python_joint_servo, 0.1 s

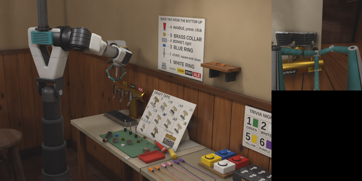R joints 67 14 -66 65 68 -86 16, 710 -24 248, 4 19 -98, 87 48 13, 13, tips 0 -12 166, 12 6 167, -12 6 167. Torso joints 528. Base. Camera -1596 -1310 882, 87 42 -25, 43 -90 0
arm.servo_j([1.173, 0.237, -1.156, 1.134, 1.189, -1.506, 0.272])
arm.gripper.move(0.013)
arm.move_thumb(0.000, -0.012, 0.166)
arm.move_index(0.012, 0.006, 0.167)
arm.move_middle(-0.012, 0.006, 0.167)
torso.move(0.528)
base.move(0.000, 0.000, 0.000)

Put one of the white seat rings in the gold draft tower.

arm.servo_j([1.134, 0.249, -1.169, 1.163, 1.145, -1.452, 0.283])
arm.gripper.move(0.009)
arm.move_thumb(0.000, -0.010, 0.165)
arm.move_index(0.011, 0.005, 0.166)
arm.move_middle(-0.011, 0.005, 0.166)
